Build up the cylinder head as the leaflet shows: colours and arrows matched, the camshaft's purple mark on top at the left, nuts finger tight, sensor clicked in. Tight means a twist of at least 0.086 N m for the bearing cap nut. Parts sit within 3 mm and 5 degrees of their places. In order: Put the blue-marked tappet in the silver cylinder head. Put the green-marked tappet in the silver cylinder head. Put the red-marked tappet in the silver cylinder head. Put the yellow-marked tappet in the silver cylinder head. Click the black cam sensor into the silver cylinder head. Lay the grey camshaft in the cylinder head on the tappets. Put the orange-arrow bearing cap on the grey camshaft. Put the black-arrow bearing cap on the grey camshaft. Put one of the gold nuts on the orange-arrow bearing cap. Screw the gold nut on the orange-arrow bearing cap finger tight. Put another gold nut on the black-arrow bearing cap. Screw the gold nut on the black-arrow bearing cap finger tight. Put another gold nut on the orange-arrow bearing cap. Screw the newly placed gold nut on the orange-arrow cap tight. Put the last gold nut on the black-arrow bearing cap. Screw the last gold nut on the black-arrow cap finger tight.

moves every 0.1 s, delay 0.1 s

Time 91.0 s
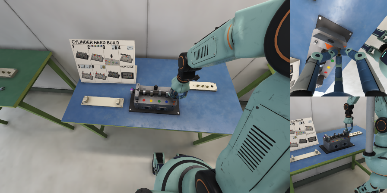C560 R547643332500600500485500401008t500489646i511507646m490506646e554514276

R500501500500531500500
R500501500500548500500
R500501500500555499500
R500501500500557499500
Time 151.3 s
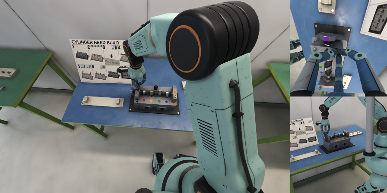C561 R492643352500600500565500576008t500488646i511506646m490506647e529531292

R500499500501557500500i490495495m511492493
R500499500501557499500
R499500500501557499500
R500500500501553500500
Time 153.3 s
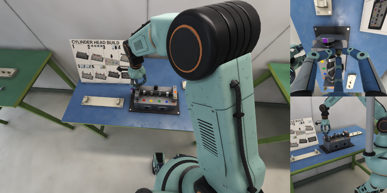C561 R492642352500600500546500589020t500482646i516509646m485509647e529531291

R500500500499442500500t500499500
R500500500499441501500
R500500500500442501500
R500500500500442500500
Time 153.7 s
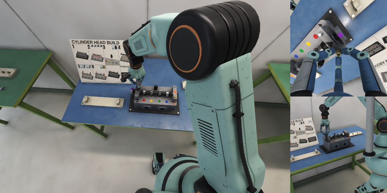C561 R492642352500600500452500588021t500481646i516509646m484509647e529531291

R500500500500442500500
R500500500499442500500
R500500500499442500500
R500500500499443501500
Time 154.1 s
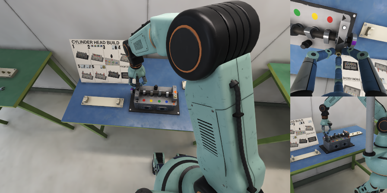C561 R492642352500600500405500530021t500481646i516509646m484509647e529531292

R500500500500442501500
R500500500500442501500
R500500500500442500500
R500500500500442500500
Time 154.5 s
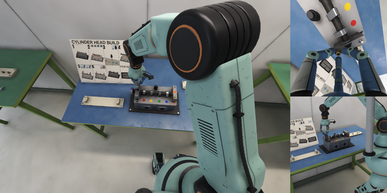C561 R492642352500600500422500437021t500481646i516509646m484509647e529531292

R500500500500442500500
R500500500499442500500
R500500500499442501500
R500500500500446501500
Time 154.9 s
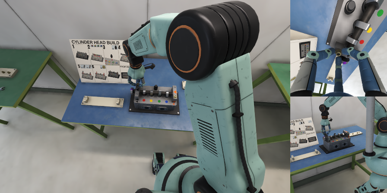C561 R492642352500600500488500401021t500481646i516509646m484509647e529531292

R500500500500466500500
R500500500500488500500
hold
R500500500
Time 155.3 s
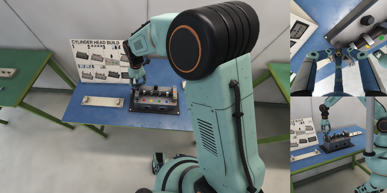C561 R492642352500600500528500404021t500481646i516509646m484509647e529531292

hold
hold
hold
R500501500
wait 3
Rt500505500i496498500m505497499
R500500500500502500500
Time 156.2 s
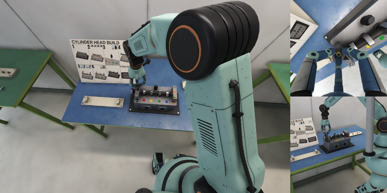C561 R492643352500600500528500404020t500481646i516509646m484509647e529531292

R500500500500507500500t500505500i496498500m505497500
R500500500500514500500t500505500i496497500m504498500
R500500500500531500500t500505500i496497500m501500500
R500501500500548499500t500502499i496498498m504498498
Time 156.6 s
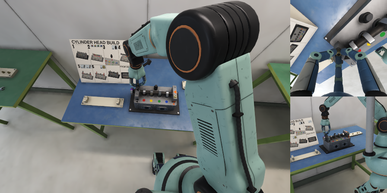C561 R492643352500600500517500402011t500487647i512507647m489506647e529531292

R500501500500555499500t500505496i492497495m508495495
R500501500501556499500t500508495i488494493m512492493
R500500500501557500500i489495494
R500500500500558500500m510493494
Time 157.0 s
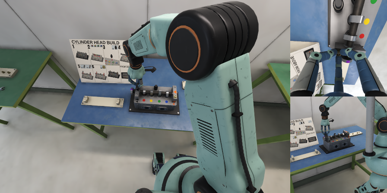C561 R492643352500600500444500417009t500488646i511506646m490506646e529531292

R500500500500557500500
R500500500500557499500
R500500499500558499500
R500500499500557499500
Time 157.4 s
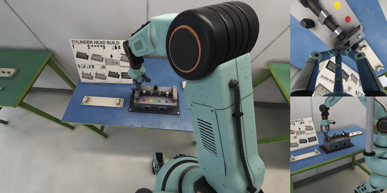C561 R492643352500600500401500489008t500487646i511506646m490505646e529531292

R500500500501557500500
R500500500501557500500
R500500499500558500500
R500500500500557500500
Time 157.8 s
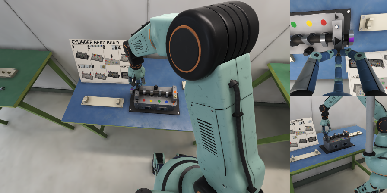C561 R492643353500600500428500569008t500487646i510506646m489505646e529531292

R500500500500557499500
R500500499500557499500
R499500500501556500500
R500500500501557500500
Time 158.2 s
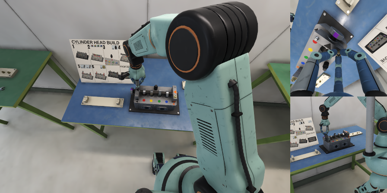C561 R492643352500600500516500599008t500488646i510507646m489506646e529531292

R500500500500557500500
R499500500500558499500
R499500500500558499500
R500500500501557500500
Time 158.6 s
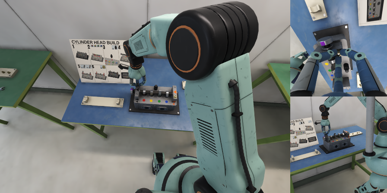C561 R492643352500600500586500552008t500488646i510507646m489506646e529531292

R500500500501556500500
R499500500500553499500
R499500500500533499500i491494494m511494493
hold
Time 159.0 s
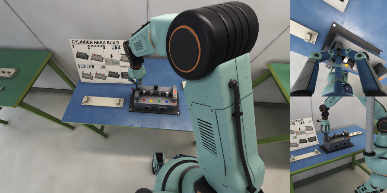C560 R492643352500600500598500481008t500488646i510507646m489506646e529531292

hold
hold
R500499500500498500500t500503498i495497497m505497497
R500499500500492500500t500499500i500500501m500500501
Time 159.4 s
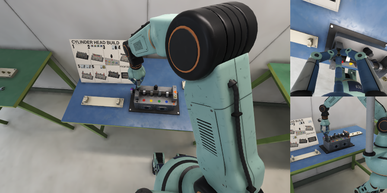C561 R492643352500600500596500472008t500488646i511507646m490506646e529531292

R500499500500473501500t500498500i502501500m498501500
R500499500500452501500t500496500i504502500m497502500
R500500500500443500500
R500501500499442500500
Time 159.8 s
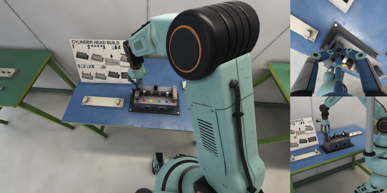C561 R492643352500600500599500511014t500485646i513508646m487507647e529531292

R500501500499442500500
R500500500499442501500t500499500m498501500
R500500500499441501500
R500500500500442501500i501500500
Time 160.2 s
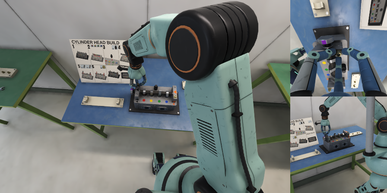C561 R492643352500600500545500589019t500483646i515509646m485508646e529531292

R500500500500442501500
R500500500500442500500t500499500
R500500500499442500500
R500500500499441500500
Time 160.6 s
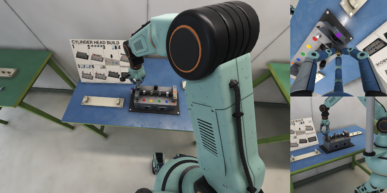C561 R492643352500600500460500592020t500482646i516509646m484509647e529531292

R500500500500441501500
R500500500500442501500
R500500500500442500500
R500500500499442500500
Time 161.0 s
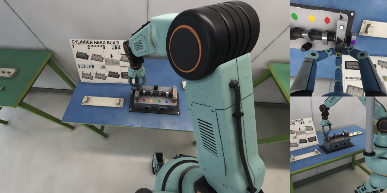C561 R492643352500600500404500527021t500482646i516509646m484509647e529531292

R500500500499441500500
R500500500500442500500
R500500500500442501500
R500500500500442501500
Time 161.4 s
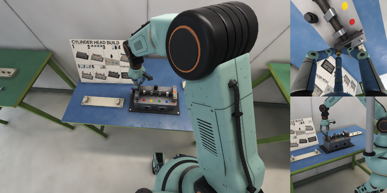C561 R492643352500600500418500443021t500482646i516509646m484509647e529531292

R500500500500442500500
R500500500500442500500
R500500500499442500500
R500500500499445500500
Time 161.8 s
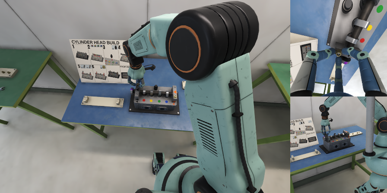C561 R492643352500600500481500402021t500482646i516509646m484509647e529531292

R500500500500466501500
hold
R500500500500499500500
hold
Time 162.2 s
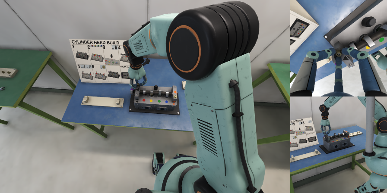C561 R492643352500600500533500405021t500482646i516509646m484509647e529531292

Rt500504500i496498500m504498500
hold
Rt500504501i496498500m504498500
Rt500504501i496498500m505498500
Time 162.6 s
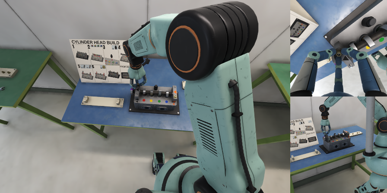C561 R492643352500600500532500405014t500485646i513508647m487507647e529531292

Rt500504500i496497500m504498500
Rt500501500i499499500m501499500
Rt500508495i490494493m510494493
Rt500516491i480489486m520488486
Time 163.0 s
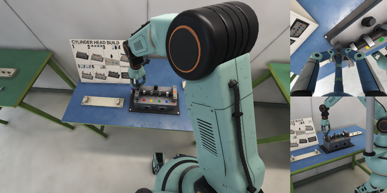C561 R492643352500600500532500405010t500487647i512507647m489506647e529531292

R500500500500501500500t500521487i474485480m526485480
R500499500500508500500m525486481
R500499500500518500500
R500499500500533500500
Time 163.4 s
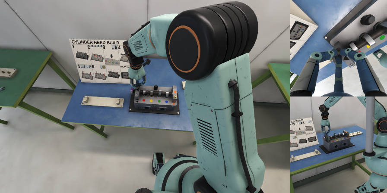C561 R492643352500600500524500403007t500489646i510506646m491506646e529531292

R500499500501547499500i475486482
R500499500501553499500
R500499500500554500500
R500499500500555500500
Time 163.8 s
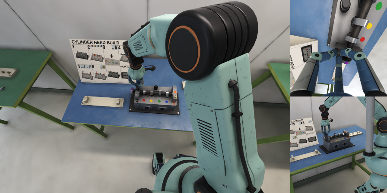C561 R492643352500600500447500415007t500489646i511506646m491506646e529531292

R500499499500555499500
R500499499500554499500
R500499499501554500500
R500499499501554500500
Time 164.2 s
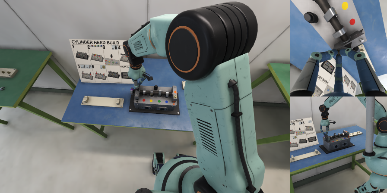C561 R492643352500600500404500471007t500488646i510505646m491506646e529531292

R500499499500555500500
R500499500500555499500
R500499499500555499500
R500499499500554500500
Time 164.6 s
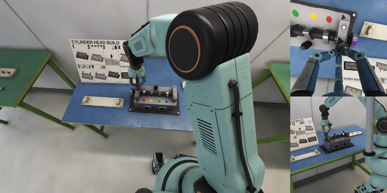C561 R492643352500600500420500560007t500489646i510506646m491506646e529531292

R500499500500554500500
R499499499500554500500
R499499499501553499500i475487482m524485482
R499499500501554499500
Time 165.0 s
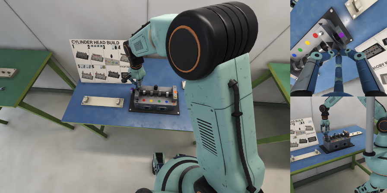C561 R492643352500600500489500599007t500489646i510506646m491506646e529531292

R499499500501554500500
R500499500500555500500
R500499500500554500500
R499499500501555500500
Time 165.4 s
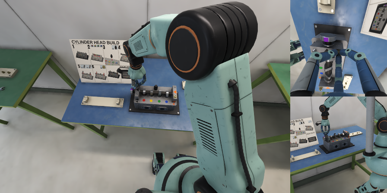C561 R492643352500600500565500576007t500489646i510506646m490505646e529531292

R499499500501554499500
R500499500500548499500
R500499500500542500500
R500499500501533500500
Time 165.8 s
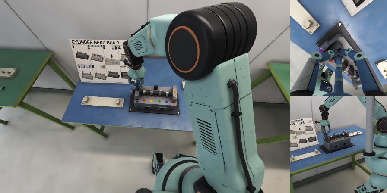C561 R492643352500600500598500520007t500489646i510506646m491506646e529531292

R500499500501526500500
R500499500500521500500
R500499500500517500500t500519489m523483481
R500499501500514500500i473489481
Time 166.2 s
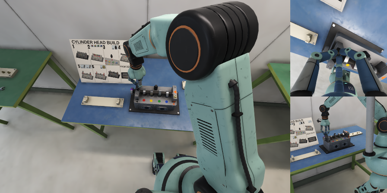C561 R492643352500600500599500483007t500489646i511504646m492507646e529531292

R500499501500511500500
R500499501500509500500
R500499500500509500500
R500499500500508500500i473491481m521481481
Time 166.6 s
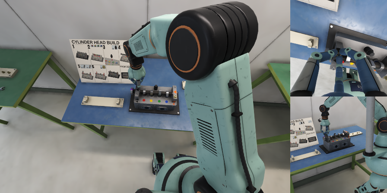C561 R492643352500600500594500465007t500489646i512504646m492507646e529531292

R500499501500507500500
R500499501500506500500
R500499501501506499500
R500499501501506499500i471492481m520480481
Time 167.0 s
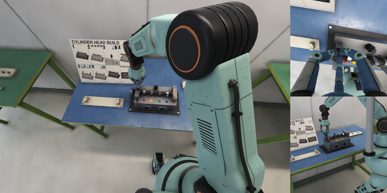C560 R492643352500600500590500457007t500489646i512504646m492507646e529531292

R500499501500506500500
R500499501500506500500
R500499501500505500500
R500499501500503500500
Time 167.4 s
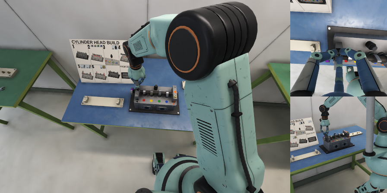C560 R492643352500600500586500449007t500489646i512504646m492507646e529531292

Rt501519489i471493481m520479481
hold
hold
Rt500510495i485495492m511490492
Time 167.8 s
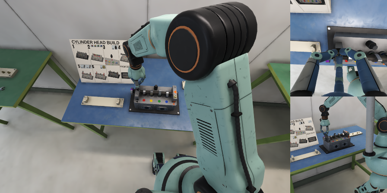C560 R492643352500600500586500449007t500489646i512504646m492507646e529531292

R500497501t500501500i500499500m501500500
R500493501t500498500i502501500m498501500
R500490500t500496500i503502500m497501500
R501493500t500493499i505504499m494502499
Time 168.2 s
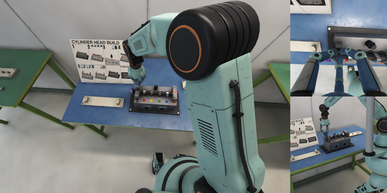C561 R492641352500600500586500448012t500486646i514505646m490509646e529530291

Rt500494500i504504500m493502500
R500500500
Ri501502501m497500501
R502499500
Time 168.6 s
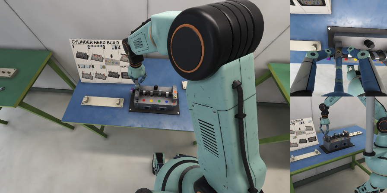C561 R492640352500600500586500448023t500480646i517509646m484511646e529530291

R510493502500496500500
R521488504500491500500
R536490506500489501500
R547495508500489501500
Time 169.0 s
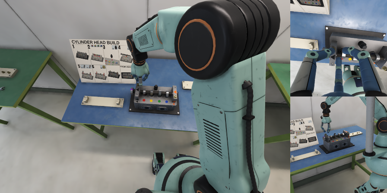C560 R501637354500600500591500458024t500480646i518509647m483510647e535527290

R551499510500489500500
R550502509499488499500
R551503509499488499500
R552504509500489500500
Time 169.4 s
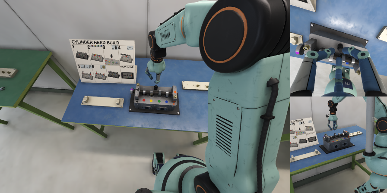C561 R521637358500600500596500473024t500480646i518509647m483510647e542525290

R551506509500489500500
R551507509500488500500
R550507509500488500500
R550508510500489499500
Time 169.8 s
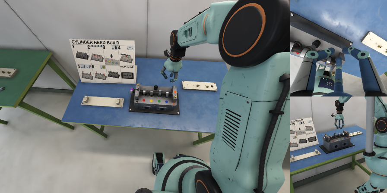C561 R543640362499600500599501490024t500480646i518509647m483510647e551526292

R550509510501489499500
R550510509501488500500
R550511509500488500500
R549512509500489500500
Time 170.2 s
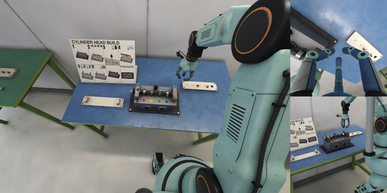C560 R568644367499600500600501509024t500480646i518509647m483510647e563531297

R549514509500489499500
R549516508500488499500
R548519508500488500500
R544522508501489500500
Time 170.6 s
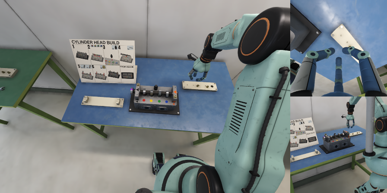C561 R590651370499600499596501527024t500480646i518509647m483510647e573539302

R535526507501489500500
R524526504501489499500
R512516502500493499500
R504505500
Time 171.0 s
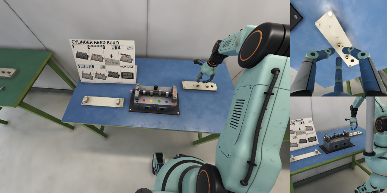C561 R600661372500600500592500540024t500480646i518509647m483510647e579546306

R500500500
hold
hold
hold
R500510500
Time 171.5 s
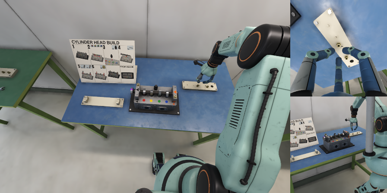C561 R601661372500600500591500540024t500480646i518509647m483510647e579547307

R500520500
R500525500
R499523501501501500500
R499520500
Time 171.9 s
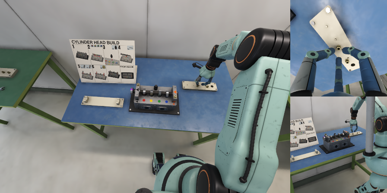C561 R601669372500600500592500540024t500480646i518509647m483510647e580552310

R500515500
R500508500
hold
hold
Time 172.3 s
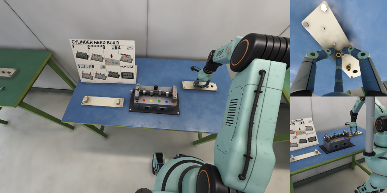C561 R601675373500600500592500540024t500480646i518509647m483510647e580555311

Rt500504501i495498500m505497500
hold
Rt500505500i495498500m505497500
Rt500506500i495497500m505497500
